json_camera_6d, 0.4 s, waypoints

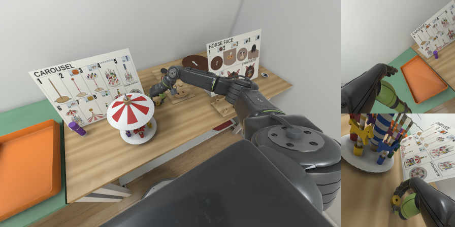R -77 -63 737, 0 58 81, -100 6 -4, 23, tips 15 27 124, 23 64 125, 7 65 125, -10 40 59, -21 40 54. L -571 133 131, 0 59 81, 48 71 -52, 96, tips 15 12 123, 21 -106 124, 4 -106 125, -13 -107 122, -28 -104 102. Base. Head -29 54. Camera 581, 0 -58 -81
{"right": {"position": [-0.077, -0.063, 0.737], "rotation": [0.070, 0.811, -0.580, -0.998, 0.060, -0.038], "gripper": 0.023, "thumb": [0.015, 0.027, 0.124], "index": [0.023, 0.064, 0.125], "middle": [0.007, 0.065, 0.125], "ring": [-0.010, 0.040, 0.059], "little": [-0.021, 0.040, 0.054]}, "left": {"position": [-0.571, 0.133, 0.131], "rotation": [0.877, -0.391, 0.279, 0.481, 0.709, -0.516], "gripper": 0.096, "thumb": [0.015, 0.012, 0.123], "index": [0.021, -0.106, 0.124], "middle": [0.004, -0.106, 0.125], "ring": [-0.013, -0.107, 0.122], "little": [-0.028, -0.104, 0.102]}, "base": [0.000, 0.000, 0.000], "head": [-0.498, 0.949]}

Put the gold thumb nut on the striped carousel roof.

{"right": {"position": [-0.078, -0.100, 0.686], "rotation": [0.061, 0.807, -0.587, -0.998, 0.056, -0.026], "gripper": 0.008, "thumb": [0.016, 0.040, 0.121], "index": [0.022, 0.058, 0.123], "middle": [0.006, 0.059, 0.123], "ring": [-0.011, 0.042, 0.057], "little": [-0.021, 0.041, 0.052]}, "left": {"position": [-0.571, 0.133, 0.131], "rotation": [0.877, -0.391, 0.278, 0.480, 0.714, -0.510], "gripper": 0.096, "thumb": [0.015, 0.012, 0.123], "index": [0.021, -0.106, 0.124], "middle": [0.004, -0.106, 0.125], "ring": [-0.013, -0.107, 0.122], "little": [-0.028, -0.104, 0.102]}, "base": [0.000, 0.000, 0.000], "head": [-0.497, 0.949]}
